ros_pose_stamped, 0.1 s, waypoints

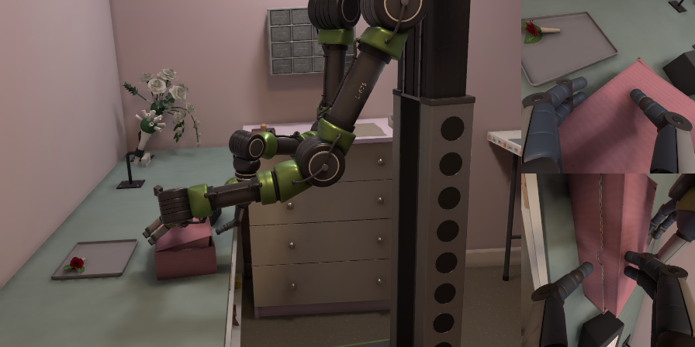R 496 -8 90, 71 6 -70, 70 10 71, 42, tips 0 -29 145, 12 30 147, -12 29 147. L 632 1 89, 44 -64 -63, -71 -68 19, 60, tips 0 40 146, 12 -37 147, -12 -38 147. Base. Camera 552 1369 614, -14 -95 -27, -99 15 -5
right_pose: {position: {x: 0.4963, y: -0.0082, z: 0.0895}, orientation: {x: 0.610, y: 0.693, z: 0.276, w: 0.267}}
right_gripper: {position: 0.0417}
right_thumb: {thumb_x: 0.0000, thumb_y: -0.0293, thumb_z: 0.1454}
right_index: {index_x: 0.0115, index_y: 0.0300, index_z: 0.1466}
right_middle: {middle_x: -0.0115, middle_y: 0.0290, middle_z: 0.1469}
left_pose: {position: {x: 0.6322, y: 0.0008, z: 0.0894}, orientation: {x: 0.844, y: -0.318, z: 0.354, w: 0.246}}
left_gripper: {position: 0.0598}
left_thumb: {thumb_x: 0.0000, thumb_y: 0.0397, thumb_z: 0.1457}
left_index: {index_x: 0.0115, index_y: -0.0366, index_z: 0.1466}
left_middle: {middle_x: -0.0115, middle_y: -0.0376, middle_z: 0.1466}
base: {forward: 0.0000, left: 0.0000, turn_left: 0.000}

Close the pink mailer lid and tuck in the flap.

right_pose: {position: {x: 0.4922, y: -0.0084, z: 0.0713}, orientation: {x: 0.604, y: 0.691, z: 0.285, w: 0.277}}
right_gripper: {position: 0.0411}
right_index: {index_x: 0.0115, index_y: 0.0282, index_z: 0.1465}
right_middle: {middle_x: -0.0115, middle_y: 0.0287, middle_z: 0.1470}
left_pose: {position: {x: 0.6323, y: 0.0006, z: 0.0894}, orientation: {x: 0.845, y: -0.319, z: 0.354, w: 0.244}}
left_gripper: {position: 0.0606}
left_thumb: {thumb_x: 0.0000, thumb_y: 0.0406, thumb_z: 0.1458}
left_index: {index_x: 0.0115, index_y: -0.0367, index_z: 0.1466}
left_middle: {middle_x: -0.0115, middle_y: -0.0372, middle_z: 0.1461}
base: {forward: 0.0001, left: 0.0000, turn_left: 0.000}
